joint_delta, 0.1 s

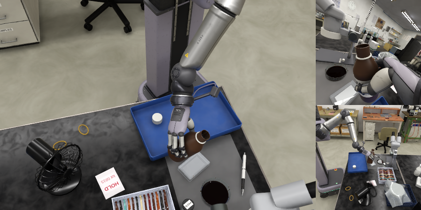R joints 125 -9 -38 119 -10 38 81, 501 -391 117, 51 4 -86, 42 -88 21, 50, tips 14 8 104, 17 68 105, 3 71 105, -10 70 102. Torso joints 694. Camera 781 -684 880, -48 32 -82, 55 84 1

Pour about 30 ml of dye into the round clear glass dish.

R551610499571347677500485t502540488i500476494m501486497r500495499
